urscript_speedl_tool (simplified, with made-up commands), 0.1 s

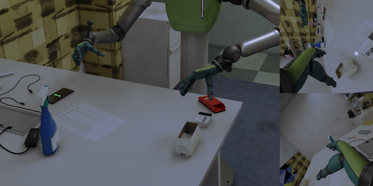R -246 707 1721, 59 19 -78, -77 -15 -62, 96, tips 15 -12 123, 21 106 124, 4 106 125, -13 107 122, -28 104 102. L 207 803 1498, -29 70 -65, 92 1 -40, 96, tips 15 13 123, 21 -106 124, 4 -106 125, -13 -107 122, -28 -104 102. Camera 984, -2 46 89, 100 4 0

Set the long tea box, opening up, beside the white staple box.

halt
